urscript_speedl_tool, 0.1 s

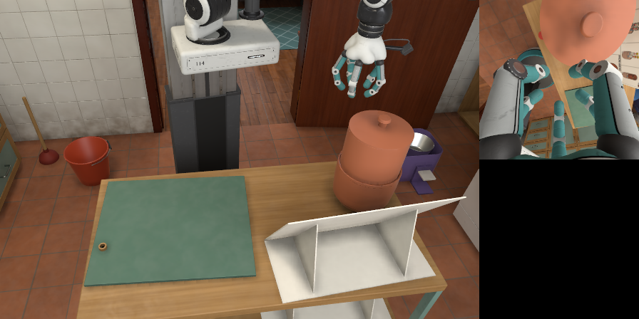R 321 562 914, -1 100 -1, -90 -1 -44, 55, tips 0 -36 147, 34 -11 146, 21 29 146, -21 29 147, -33 -11 146. Base. Camera 922, 1 67 74, 100 -1 0

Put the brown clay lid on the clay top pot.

speedl(in_tool([-0.042, 0.014, -0.001, 0.06, 0.00, 0.00]), a=5)
rq_move(165)
set_thumb([0.000, 0.000, 0.000])
set_index([0.000, 0.000, 0.000])
set_middle([0.000, 0.000, 0.000])
set_ring([0.000, 0.000, 0.000])
set_little([0.000, 0.000, 0.000])
set_base([0.000, 0.000, 0.00])
